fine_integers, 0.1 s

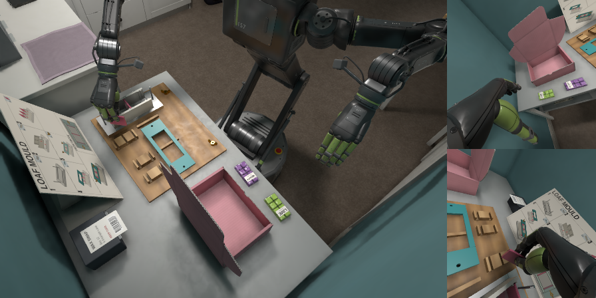R 605 -201 132, 11 6 -99, 86 49 12, 1, tips 15 38 124, 24 53 126, 6 55 125, -10 42 56, -22 42 51. L 345 441 289, 0 0 -100, -100 0 0, 96, tips 15 12 123, 21 -106 124, 4 -106 125, -13 -107 122, -28 -104 102. Base. Camera 874 468 942, -43 -31 -85, -63 78 3
60496,-20116,13250,15505,26552,1621,106,1515,3793,12408,2439,5338,12559,578,5459,12499,-968,4233,5616,-2187,4152,5061,34537,44128,28881,22193,-22189,-1,9600,1505,1197,12309,2110,-10565,12424,398,-10619,12530,-1254,-10691,12154,-2814,-10436,10223,0,0,0

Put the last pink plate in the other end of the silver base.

59212,-20519,13139,12703,28145,1684,0,1722,5312,11841,2194,4522,12183,538,4853,12216,-979,4215,5635,-2140,4110,5143,34526,44104,28898,22203,-22199,5,9600,1501,1195,12310,2112,-10563,12425,398,-10617,12531,-1257,-10692,12153,-2817,-10435,10224,-12,-8,0
